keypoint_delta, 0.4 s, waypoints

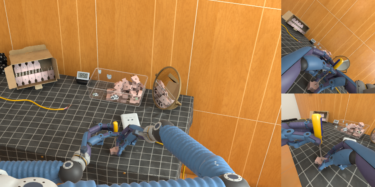R -45 1309 1239, -62 77 -17, -26 1 96, 15, tips 16 19 145, 15 62 142, 7 37 68, -9 36 58. L -65 1210 1231, 89 -2 45, 45 6 -89, 11, tips 14 -28 144, 24 -55 143, 5 -52 142, -9 -36 58. Camera 1936, 2 64 77, 100 -3 0

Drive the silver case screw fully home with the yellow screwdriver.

R500500500496501515503501486t498509500i501490497m500500498r500499500 L501502500495499509505500490t503473497i496517492m500511494r500501500
